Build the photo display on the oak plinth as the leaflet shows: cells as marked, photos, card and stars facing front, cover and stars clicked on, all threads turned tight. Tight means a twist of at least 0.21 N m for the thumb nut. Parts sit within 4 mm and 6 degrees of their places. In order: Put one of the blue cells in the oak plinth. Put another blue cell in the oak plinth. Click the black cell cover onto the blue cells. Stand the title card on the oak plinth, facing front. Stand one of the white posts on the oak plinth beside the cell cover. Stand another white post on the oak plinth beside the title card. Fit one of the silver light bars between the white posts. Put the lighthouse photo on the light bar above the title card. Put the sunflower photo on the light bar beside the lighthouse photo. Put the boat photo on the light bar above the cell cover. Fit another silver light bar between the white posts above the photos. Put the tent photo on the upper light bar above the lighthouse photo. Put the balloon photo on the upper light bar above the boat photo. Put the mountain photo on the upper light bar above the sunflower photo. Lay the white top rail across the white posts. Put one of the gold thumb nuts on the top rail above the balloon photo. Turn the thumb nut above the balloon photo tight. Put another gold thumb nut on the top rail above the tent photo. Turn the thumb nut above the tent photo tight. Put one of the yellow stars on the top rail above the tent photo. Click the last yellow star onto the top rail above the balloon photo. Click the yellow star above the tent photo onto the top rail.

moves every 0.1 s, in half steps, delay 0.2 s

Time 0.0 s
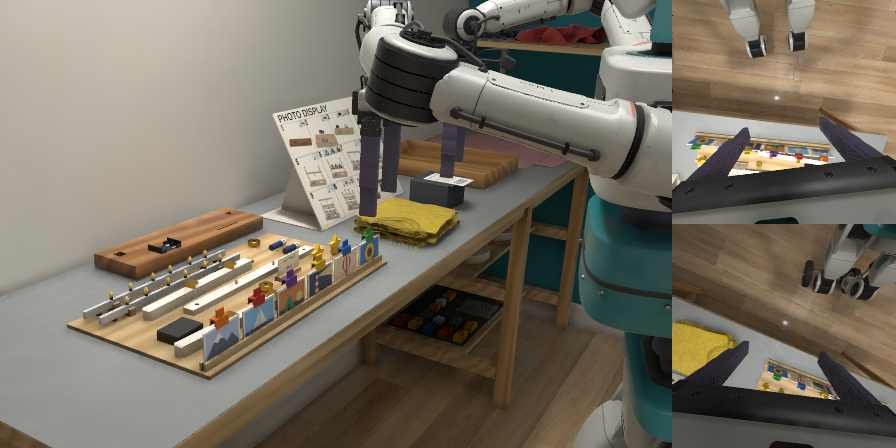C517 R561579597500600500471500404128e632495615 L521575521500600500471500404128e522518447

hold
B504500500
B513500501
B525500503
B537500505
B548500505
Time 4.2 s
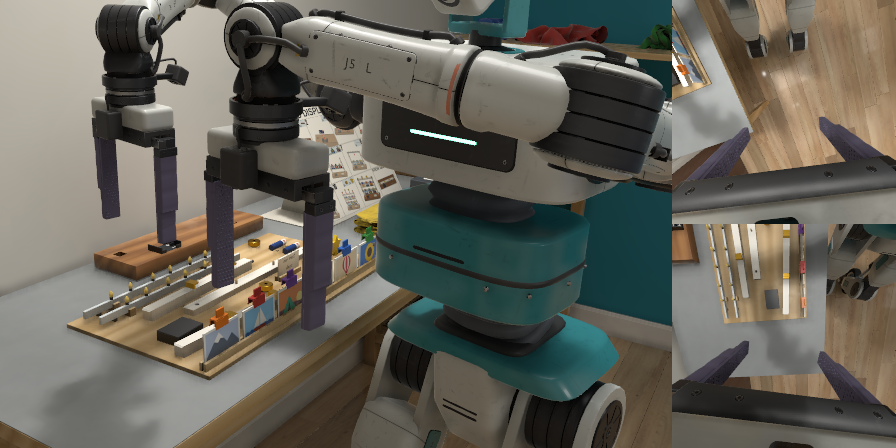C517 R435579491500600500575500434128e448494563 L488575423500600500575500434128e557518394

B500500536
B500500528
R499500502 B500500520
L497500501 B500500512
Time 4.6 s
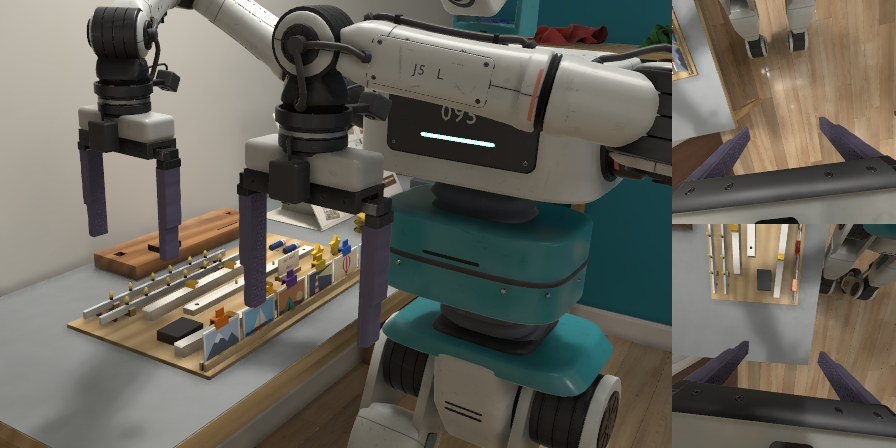C517 R438579477500600500582500443128e442494549 L498575415500600500582500443128e570518394

R501500503 B499500505
L499500502 B494500501
B484500500
B472500500
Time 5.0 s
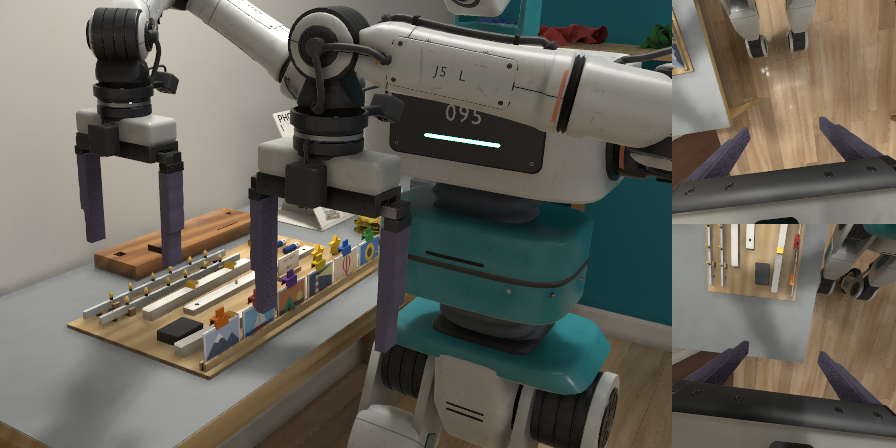C517 R439579475500600500584500445128e442495548 L500575415500600500584500445128e572518395

B462500500
B453500500
B446500501
B441500501
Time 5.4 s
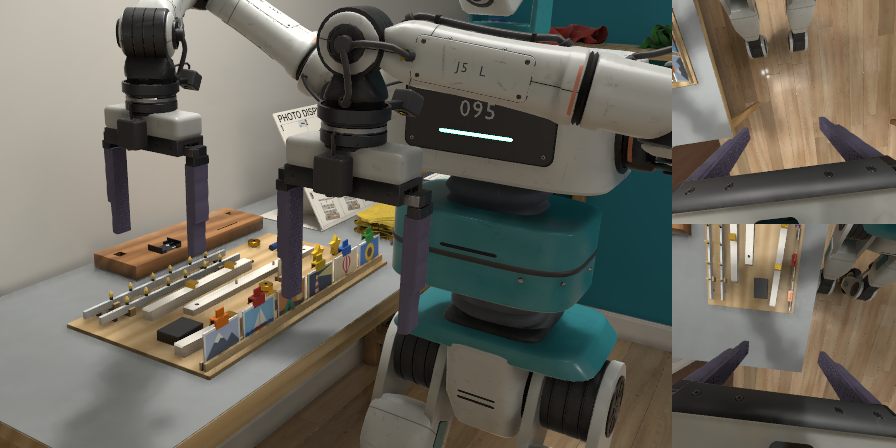C517 R446579486500600500583500445128e447495557 L508575426500600500584500445128e578518403

B437500501
B435500501
B435500500
B438500500
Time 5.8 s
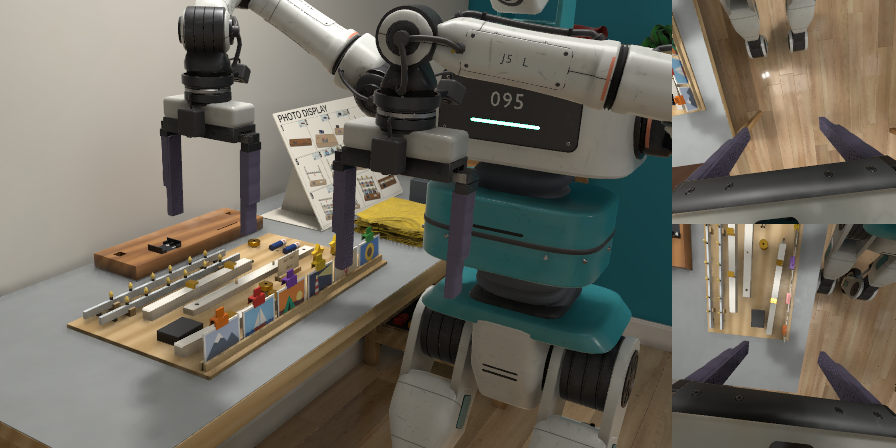C517 R461579508500600500584500445128e461495578 L523575448500600500584500445128e592518425

B441500501
B446500501
B453500500
B462500500
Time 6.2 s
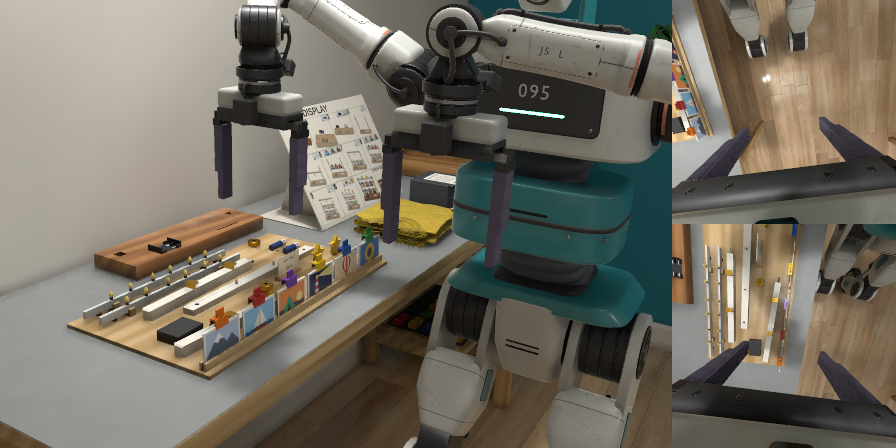C517 R478579533500600500584500445128e480495606 L540575473500600500584500446128e611518453

B472500500
B482500500
B492500500
hold
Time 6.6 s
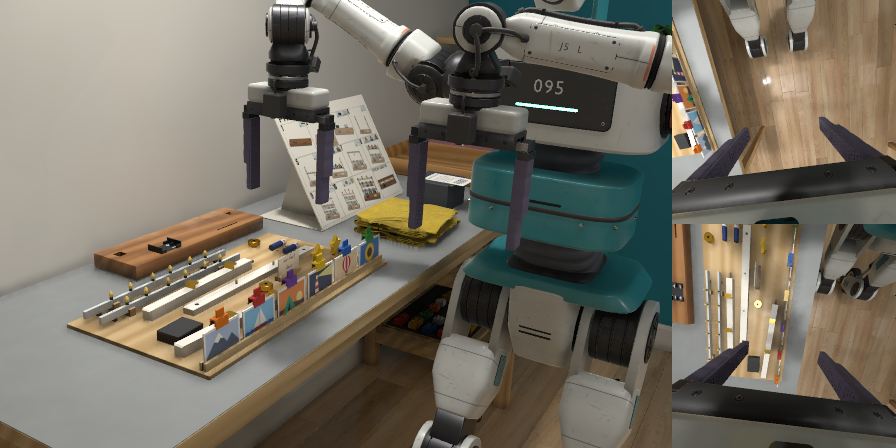C517 R485579544500600500584500445128e486495616 L546575484500600500584500445128e617518463

hold
hold
hold
hold
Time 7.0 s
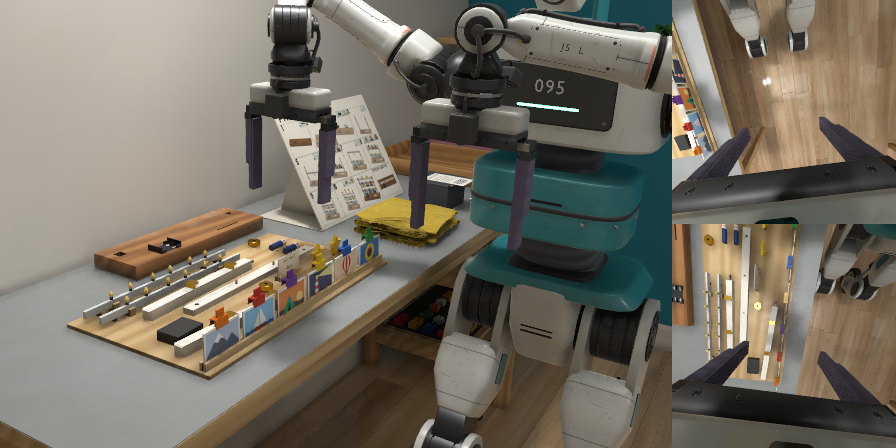C517 R485579544500600500584500445128e487495618 L547575485500600500584500446128e619518465

hold
R499498502500504500500
R497496505502510501500
R496494509501514503500
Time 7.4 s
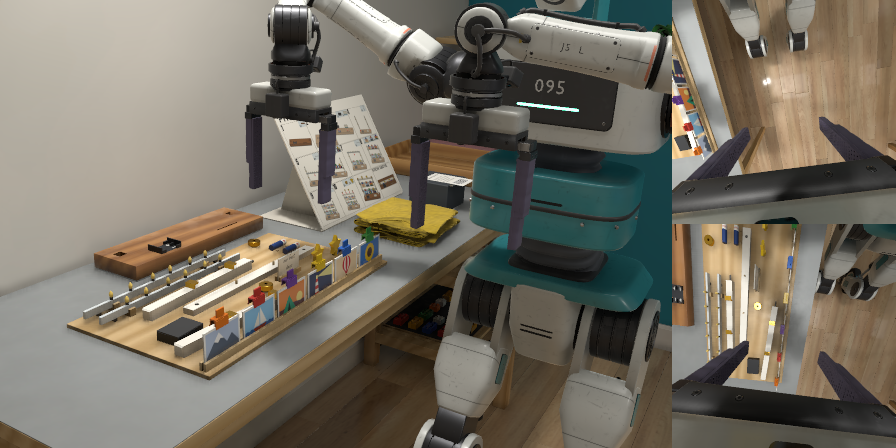C517 R485579544500600500584500445128e487495618 L547575485500600500584500446128e619518465

R494492513501518503500
R493490514502524504500
R492488516502528504500
R491486520503532507500
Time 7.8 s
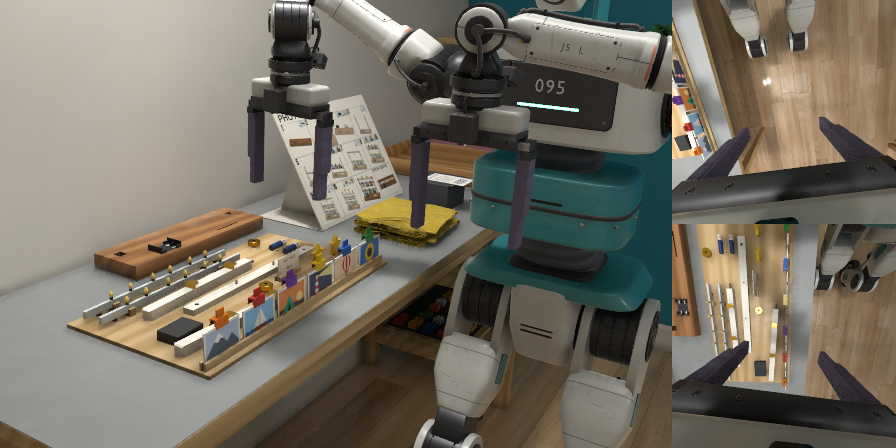C517 R484577547498600501574502433128e489494620 L547575485500600500584500445128e619518465

R490484525503538507500
R488482528502542508500
R487480530500546507500
R488480533499550509500
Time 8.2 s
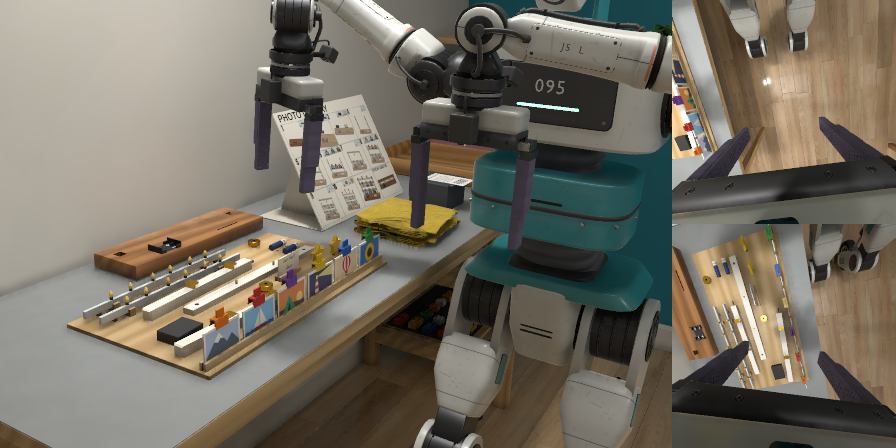C517 R482574552493600504552507415128e492491623 L547575485500600500584500446128e619518465

R487480537500554510500
R488478540500558510500
R489476541498562511500e523492527
R490476544497566512500e522498532
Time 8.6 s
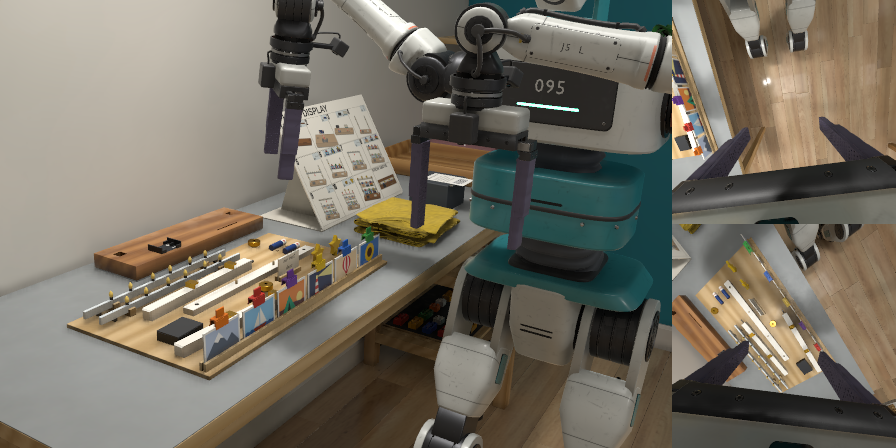C517 R479570559489599506518508402128e495490628 L547575485500600500584500446128e619518465

R490478547495568511500e524498533
R492478548495572511500e528496533
R495478550494574513500e530498535
R497480551492576512500e530502537
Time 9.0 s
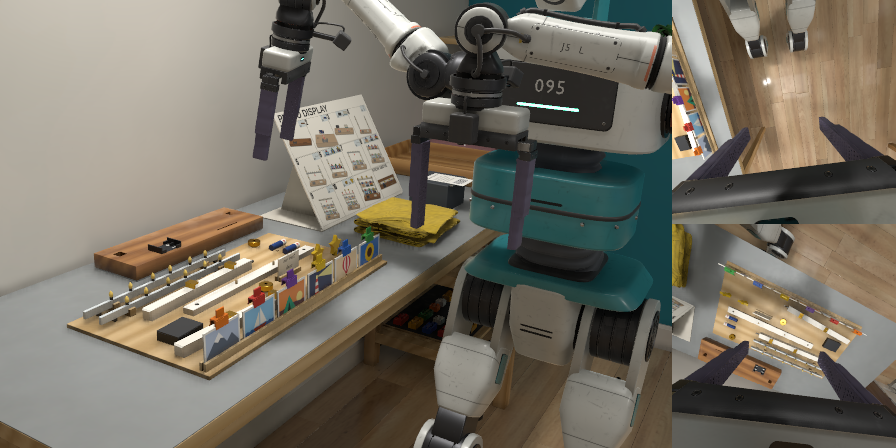C517 R477564571484598510460503408128e502488637 L547575485500600500584500446128e619518465

R499482552489578512500e529506539
R502484554489580512500e530508537
R505486554490580510500e530510537
R506490552489580509500e530516537
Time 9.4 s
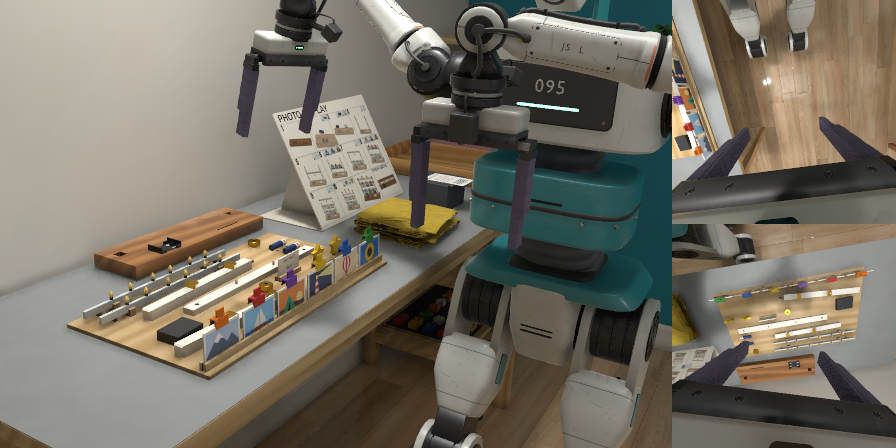C517 R477560581482598512420492441128e508489644 L547575485500600500584500446128e619518465

R509494552488580511500e530518537
R512496549488582511500e529522539
R515498546487580508500e529524536
R516502544487578505500e528528533
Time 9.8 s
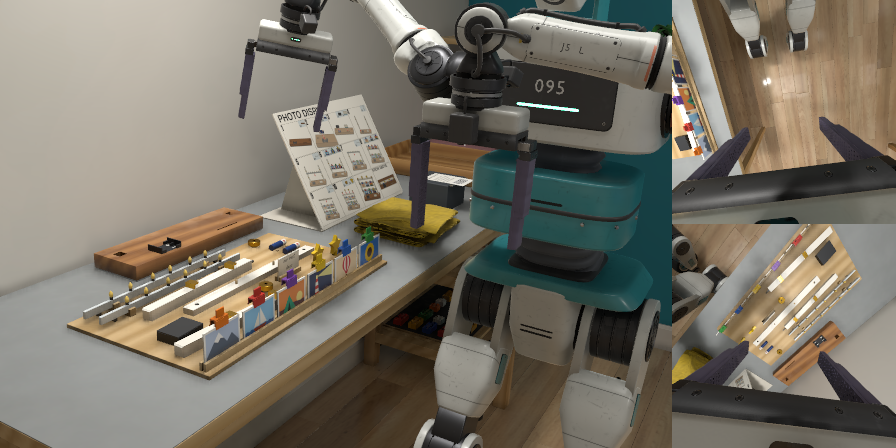C517 R479558594482597514402481508128e516494655 L547575485500600500584500446128e619518465

R517504543487578505500e526530532
R519506540487576505500e525534531
R520510535488574504500e521536529
R520512531488572504500e521536526
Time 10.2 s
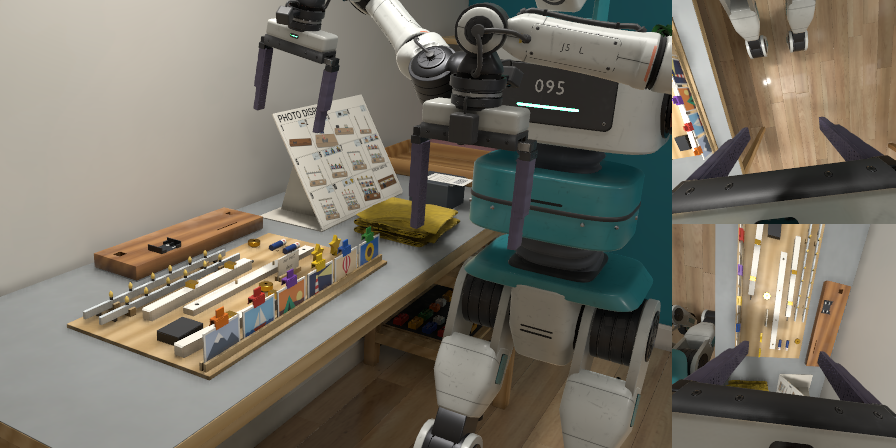C517 R483559603486598512425481563128e523501663 L547575485500600500584500446128e619518465

R520512528489568502500e520536523
R522514525490566500500e517536521
R521516522491562499500e514540522
R519516518491558499500e515538520
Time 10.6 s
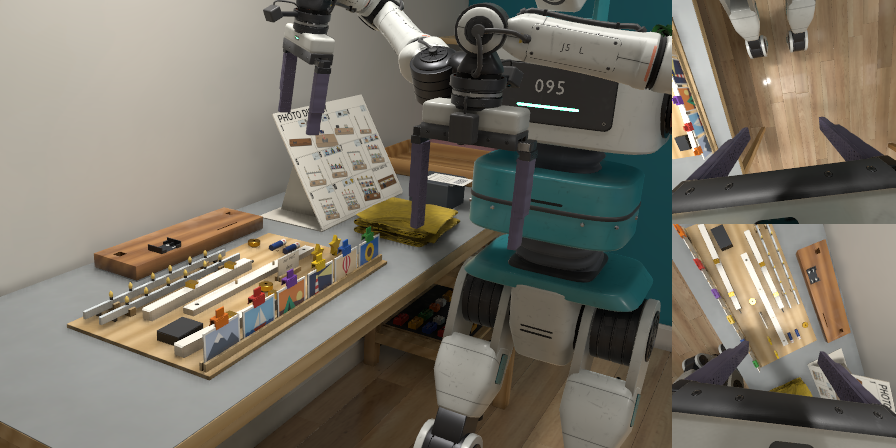C517 R487562609490599510469488594128e528510668 L547575485500600500584500446128e619518465

R519516515491554499500e514536515
R519514511492550497500e511534512
R518514510492546497500e510532510
R516514508495542497500e508532510
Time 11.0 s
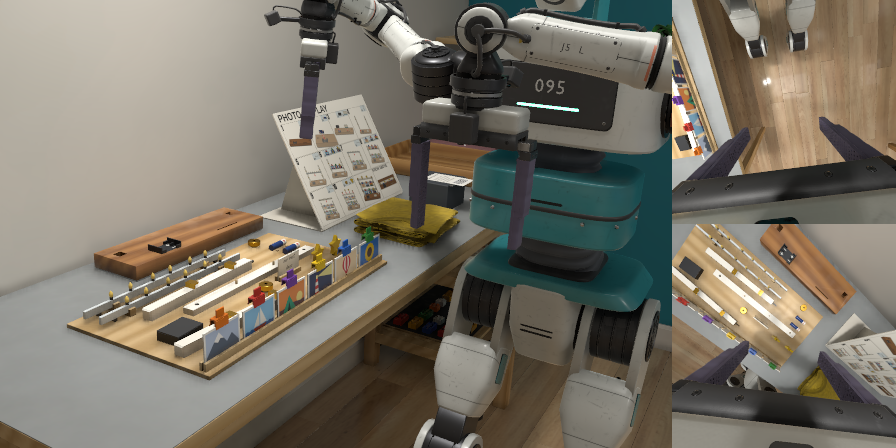C517 R492565613494600506510495599128e531518672 L547575485500600500584500446128e619518465

R515512506495538497500e506528506
R512512503495534497500e504526505
R511510502495528497500e505520503
R511510502497524498500e505520503
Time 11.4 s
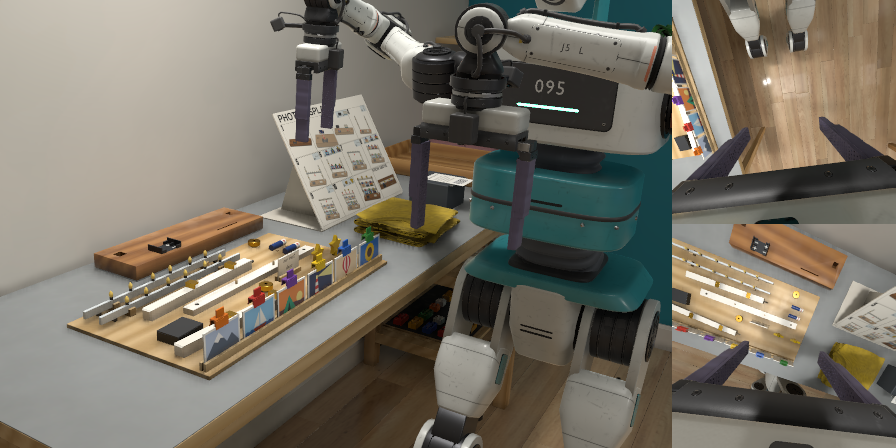C517 R495568614497600503537499593128e533523673 L547575485500600500584500446128e619519465

R509508501499520497500e499520504
R506504502499514497500e499512502
R504504501498510499500
R503502499498506499500
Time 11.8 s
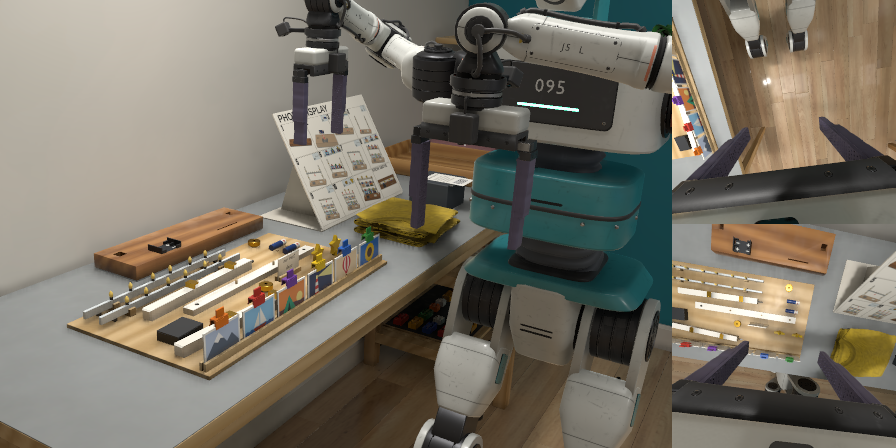C517 R497570614499600501552500585128e533528674 L547575485500600500584500446128e619518465

hold
hold
hold
hold
R494514506500488500500
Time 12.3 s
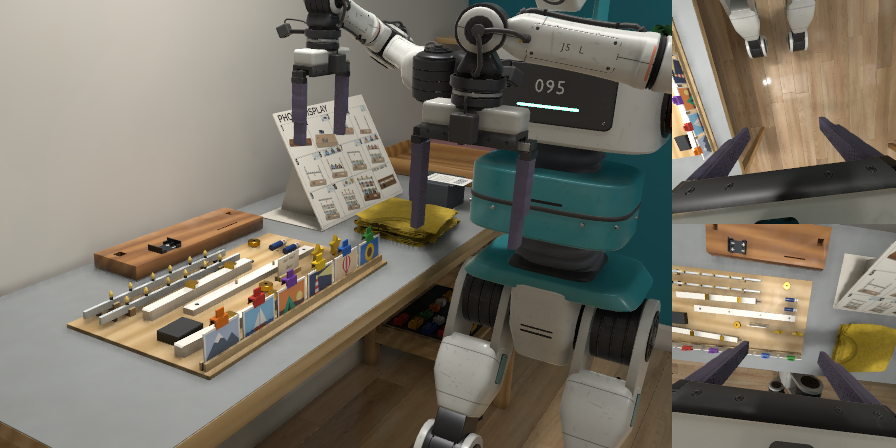C517 R497570614500600500555500583128e534529674 L547575485500600500584500446128e619518465

R488530511500474500460
R477554520500452500460e511536505
R467574528502434501460e517546504 Le500500500
R463586530501424503460e519544503 Le500500500
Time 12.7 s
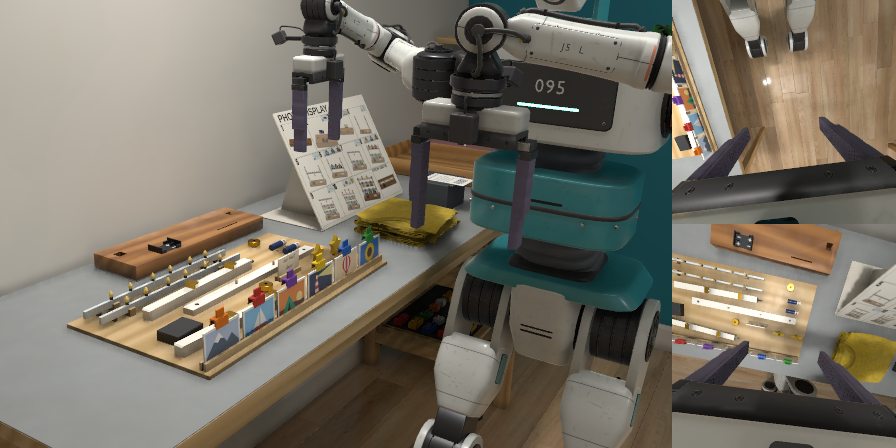C517 R494577617501600500537500593122e535533675 L547575485500600500584500445128e619518465

R463590533499418502460e523532501
R462592535500416500460e519528503
R462592535501416503460e510520500
R460592534501418503460e504514501
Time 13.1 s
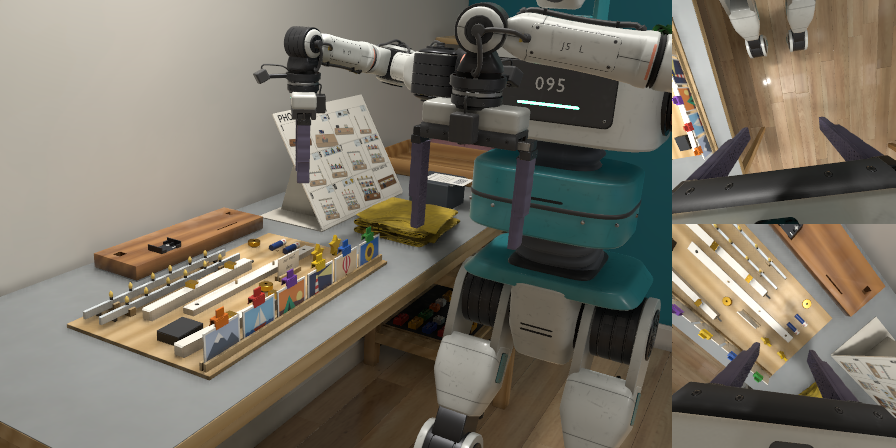C517 R487594623501600499485501599088e538539675 L547574485500600500584500445128e619518465

R460590534501420503465e498512499
R464586531501428503500e492512497
R470576526501440503500
R480552515499462502500
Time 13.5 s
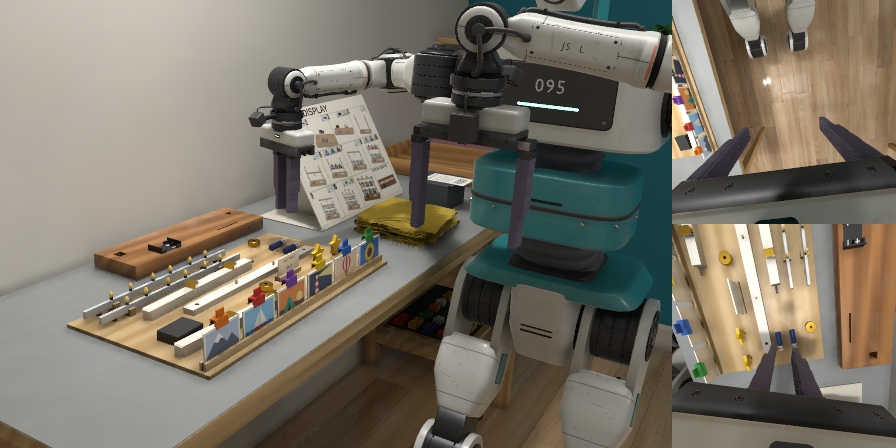C517 R479615630501600500430501572028e539543675 L547575485500600500584500445128e619518465

R492530509499482502500e489488498
R498514503
R500504500502498501500
hold
